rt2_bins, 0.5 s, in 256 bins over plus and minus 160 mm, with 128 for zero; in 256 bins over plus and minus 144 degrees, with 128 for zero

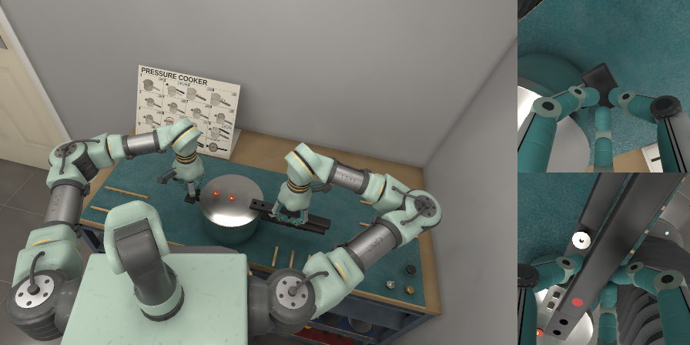R 347 -276 189, 1 0 -100, -95 31 -1, 24, tips 0 -31 147, 10 11 142, -9 11 142. L 477 27 143, 0 0 -100, 29 96 0, 12, tips 0 15 146, 12 -7 147, -12 -7 147. Base. Camera -151 -113 976, 64 -8 -76, -3 -100 7

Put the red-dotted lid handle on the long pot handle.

0 144 122 122 127 125 128 239 128 128 128 128 128 128 128 128 128 128 128 128 128 128 128 233 128 128 128 128 128 128 128 128 128 128 128 128
